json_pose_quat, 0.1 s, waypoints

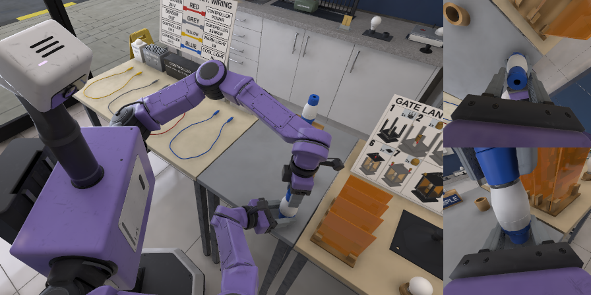R 551 61 29, 93 25 -26, 26 -97 0, 52. L 550 60 130, 0 0 -100, -14 -99 0, 48. Base. Camera 339 -349 769, 1 68 -73, 100 -2 0
{"right": {"position": [0.551, 0.061, 0.029], "rotation": [0.080, -0.788, -0.101, -0.602], "gripper": 0.052}, "left": {"position": [0.550, 0.060, 0.130], "rotation": [0.000, -0.997, 0.071, 0.002], "gripper": 0.048}, "base": [0.000, 0.000, 0.000]}

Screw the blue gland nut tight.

{"right": {"position": [0.551, 0.061, 0.030], "rotation": [0.080, -0.787, -0.100, -0.604], "gripper": 0.043}, "left": {"rotation": [0.000, -0.975, -0.224, 0.002]}, "base": [-0.001, 0.000, 0.001]}
